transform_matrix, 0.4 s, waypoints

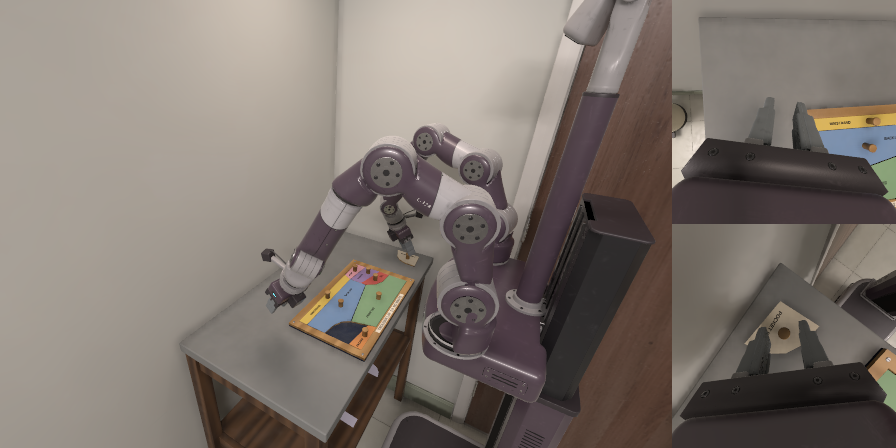R 332 -332 51, -31 -34 -89, -73 68 -1, 40. L 491 251 120, 53 -11 -84, -21 -98 0, 27. Base. Camera 24 760 691, 45 -78 -44, -86 -51 3
right matrix: -0.605 -0.734 -0.309 0.332 -0.650 0.679 -0.341 -0.332 0.460 -0.005 -0.888 0.051; gripper: 0.040
left matrix: 0.821 -0.209 0.532 0.491 -0.175 -0.978 -0.115 0.251 0.544 0.001 -0.839 0.120; gripper: 0.027
base: 0.000 0.000 0.000

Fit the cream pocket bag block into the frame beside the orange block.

right matrix: -0.604 -0.734 -0.309 0.330 -0.650 0.679 -0.341 -0.335 0.460 -0.005 -0.888 0.025
left matrix: 0.821 -0.209 0.532 0.491 -0.174 -0.978 -0.115 0.251 0.544 0.002 -0.839 0.120
